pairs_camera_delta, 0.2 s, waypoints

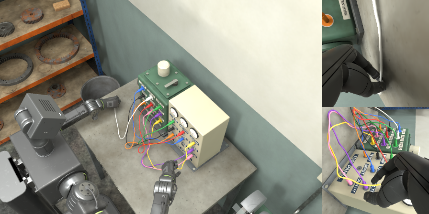R 69 274 1352, 64 11 76, -49 -71 51, 9, tips 13 24 105, 12 55 106, 5 36 62, -8 34 55, -18 33 50. L -265 -34 1829, 6 -29 95, -100 -5 5, 0, tips 13 -28 105, 14 -43 106, 6 -36 62, -8 -34 55, -18 -33 49. Base. Camera 1464, -1 -59 -81

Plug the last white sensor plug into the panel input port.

R: position x=+1 y=+0 z=+0 rotation rx=-0.2 ry=-0.1 rz=-0.3 grip=+1 thumb thumb_x=+0 thumb_y=+0 thumb_z=+0 index index_x=+0 index_y=+1 index_z=+0 middle middle_x=+0 middle_y=+1 middle_z=-1 ring ring_x=+0 ring_y=+0 ring_z=-1 little little_x=+0 little_y=+0 little_z=+0 | L: position x=+0 y=+0 z=+0 rotation rx=-0.3 ry=-0.1 rz=+0.5 grip=+1 thumb thumb_x=+1 thumb_y=-13 thumb_z=-4 index index_x=+1 index_y=+10 index_z=-4 middle middle_x=+0 middle_y=+0 middle_z=-2 ring ring_x=+0 ring_y=+0 ring_z=-2 little little_x=+1 little_y=+0 little_z=-2 | base forward=+1 left=+0 turn_left=+0.0
